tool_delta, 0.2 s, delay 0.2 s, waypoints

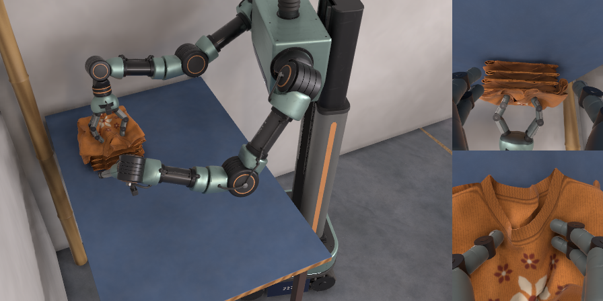R -389 1115 1271, 7 96 -27, -90 -5 -43, 57, tips 0 -38 145, 12 35 146, -12 37 146. L -330 1119 1115, -31 67 67, -91 0 -42, 110, tips 0 64 145, 12 -63 146, -12 -62 147. Base. Camera 1201, 0 68 73, 100 0 0

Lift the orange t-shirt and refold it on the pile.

R499500503500500500482t500504500i500495500m500495500 L500501501500500500499t500499500i500500501m500500500 B500500500
